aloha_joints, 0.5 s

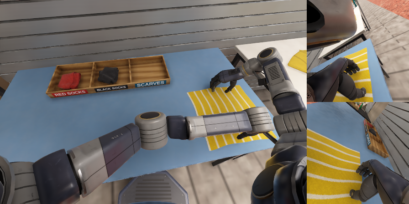R joints 46 68 -58 39 89 -92 -92, 563 -364 833, 1 0 -100, 19 98 0, 54, tips 15 12 124, 21 81 126, 4 81 125, -12 82 121, -28 84 109. L joints -53 66 -54 40 32 -59 28, 317 -402 833, 0 0 -100, -49 87 0, 54, tips 15 -12 124, 21 -81 125, 4 -81 125, -12 -82 121, -28 -84 109. Torso joints 527. Base. Head 0 55. Camera 106 -3 1377, 57 0 -82, 0 -100 0
[-0.918, 1.156, -0.941, 0.705, 0.551, -1.028, 0.483, 0.56, 0.015, -0.012, 0.124, 0.021, -0.081, 0.125, 0.004, -0.081, 0.125, -0.012, -0.082, 0.121, -0.028, -0.084, 0.109, 0.807, 1.186, -1.020, 0.687, 1.553, -1.606, -1.605, 0.56, 0.015, 0.012, 0.124, 0.021, 0.081, 0.126, 0.004, 0.081, 0.125, -0.012, 0.082, 0.121, -0.028, 0.084, 0.109, 0.527, 0.000, 0.000, 0.000, -0.001, 0.961]

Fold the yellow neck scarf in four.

[-0.924, 1.121, -0.949, 0.685, 0.531, -0.972, 0.487, 0.56, 0.015, -0.012, 0.124, 0.021, -0.081, 0.125, 0.004, -0.082, 0.125, -0.012, -0.082, 0.121, -0.027, -0.084, 0.109, 0.795, 1.161, -1.031, 0.649, 1.547, -1.574, -1.645, 0.56, 0.015, 0.012, 0.124, 0.021, 0.081, 0.126, 0.004, 0.081, 0.125, -0.012, 0.081, 0.121, -0.028, 0.084, 0.109, 0.527, 0.000, 0.000, 0.000, 0.000, 0.961]
